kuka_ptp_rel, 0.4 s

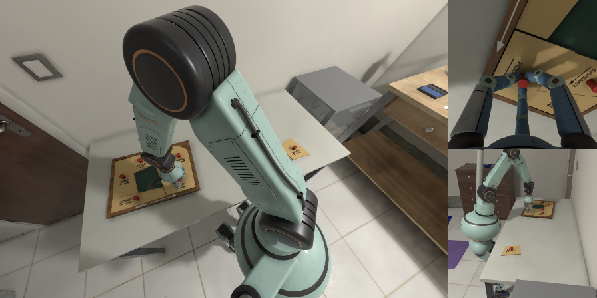R joints -20 24 123 -10 24 54, 356 136 29, 1 -1 -100, 91 -41 2, 9, tips 0 -12 145, 12 7 146, -11 6 146. Torso joints 245. Base. Camera 25 161 680, 40 -38 -83, -69 -72 0

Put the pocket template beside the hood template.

PTP_REL {A1 0.15, A2 0.26, A3 0.13, A4 -0.11, A5 -0.40, A6 -0.02}
GRIP(21.3)
